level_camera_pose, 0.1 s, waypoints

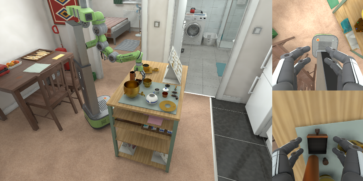R 14 869 1444, 0 100 0, 91 0 -40, 85, tips 18 -51 147, 18 51 147, -18 51 147, -18 -51 147. L -440 899 2010, 0 100 0, 59 0 -80, 40, tips 18 28 146, 18 -28 146, -18 -28 146, -18 28 146. Base. Camera 1794, -1 58 81, 100 2 0
R503717611500600500591500460085t500500500i500500500m500500500r500500500 L390725752500600500559500420040t500500500i500500500m500500500r500500500 B500500500

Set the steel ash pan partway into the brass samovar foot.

R503718610500600500590500457086 L390725753500600501559501420040
